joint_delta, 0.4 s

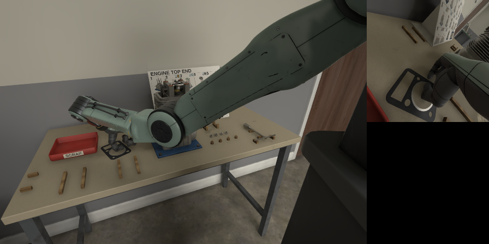R joints -67 43 49 -36 -105 106, 439 524 757, 2 -1 -100, 72 -70 2, 6, tips 22 38 128, 24 72 130, 8 54 76, -14 52 67. Torso joints 561. Base. Camera -214 221 1218, 89 7 -45, 8 -100 -1

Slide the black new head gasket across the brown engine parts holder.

R500499510498492491502t500498500i500501500m500500501r500500500 B500500500
